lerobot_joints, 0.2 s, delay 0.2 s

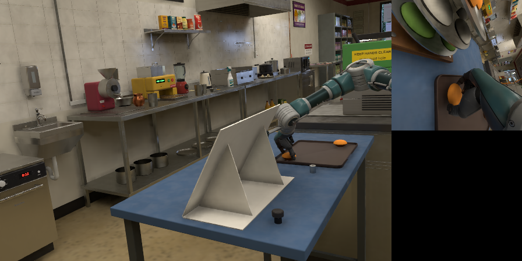R joints 104 50 -123 99 -122 87 -93, 553 -334 22, -25 -28 -93, 76 -65 0, 33, tips 15 14 124, 14 80 126, 7 43 74, -9 40 66, -22 40 59. Torso joints 634. Base. Camera 63 1018 440, 56 -80 -20, -83 -55 -9
{"j1.pos": 104.5, "j2.pos": 50.1, "j3.pos": -122.7, "j4.pos": 99.2, "j5.pos": -122.4, "j6.pos": 87.1, "j7.pos": -93.0, "grip.pos": 34, "thumb_x.pos": 15.1, "thumb_y.pos": 14.3, "thumb_z.pos": 124.2, "index_x.pos": 14.5, "index_y.pos": 80.2, "index_z.pos": 125.7, "middle_x.pos": 6.6, "middle_y.pos": 43.4, "middle_z.pos": 74.1, "ring_x.pos": -9.5, "ring_y.pos": 40.5, "ring_z.pos": 66.2, "little_x.pos": -21.7, "little_y.pos": 39.5, "little_z.pos": 59.1, "t1.pos": 634.0, "forward.pos": 0.0, "left.pos": 0.0, "turn_left.pos": 0.0}

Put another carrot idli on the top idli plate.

{"j1.pos": 104.9, "j2.pos": 50.1, "j3.pos": -122.5, "j4.pos": 99.3, "j5.pos": -122.1, "j6.pos": 87.4, "j7.pos": -93.3, "grip.pos": 19, "thumb_x.pos": 15.0, "thumb_y.pos": 16.5, "thumb_z.pos": 124.3, "index_x.pos": 15.2, "index_y.pos": 76.7, "index_z.pos": 125.8, "middle_x.pos": 6.6, "middle_y.pos": 43.4, "middle_z.pos": 71.5, "ring_x.pos": -9.5, "ring_y.pos": 40.5, "ring_z.pos": 63.7, "little_x.pos": -21.1, "little_y.pos": 39.5, "little_z.pos": 56.5, "t1.pos": 634.0, "forward.pos": 0.0, "left.pos": 0.0, "turn_left.pos": 0.0}
